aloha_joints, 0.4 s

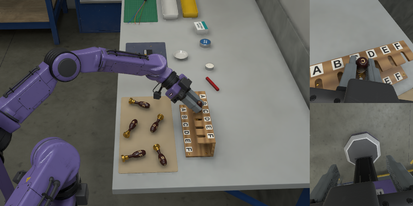R joints 144 27 76 104 102 112 -144, 357 -42 1110, 0 0 -100, 0 -100 0, 94. L joints 128 38 -4 58 58 -51 -78, 703 490 950, 74 -36 -57, -44 -90 0, 22. Torso joints 655. Base. Camera 536 -476 1867, 1 73 -68, 100 -1 0
[2.234, 0.664, -0.063, 1.008, 1.004, -0.898, -1.369, 0.23, 2.512, 0.474, 1.331, 1.823, 1.781, 1.956, -2.521, 1.00, 0.655, 0.000, 0.000, 0.000]

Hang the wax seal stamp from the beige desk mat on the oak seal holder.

[2.239, 0.666, -0.065, 1.016, 1.003, -0.894, -1.375, 0.49, 2.512, 0.474, 1.331, 1.823, 1.781, 1.956, -2.522, 1.00, 0.655, 0.000, 0.000, 0.000]
